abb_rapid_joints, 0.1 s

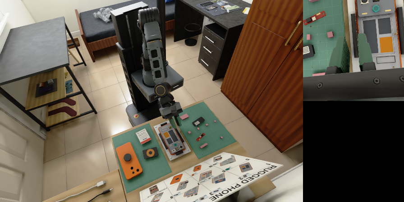R joints 20 9 129 117 11 53, 514 -128 62, 74 -8 -67, -10 -99 0, 17. Torso joints 369. Base. Camera 825 -391 749, -58 27 -77, 51 86 -8
MoveAbsJ [19.8,8.7,129.5,117.2,11.5,52.7], vmax, fine, tool0;
g_MoveTo 17.4;
Set_torso [368.9];
Set_base [0.0,0.0,0.0];

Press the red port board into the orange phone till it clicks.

MoveAbsJ [15.3,12.4,123.8,106.1,11.4,63.4], vmax, fine, tool0;
g_MoveTo 35.4;
Set_base [0.2,0.0,0.0];
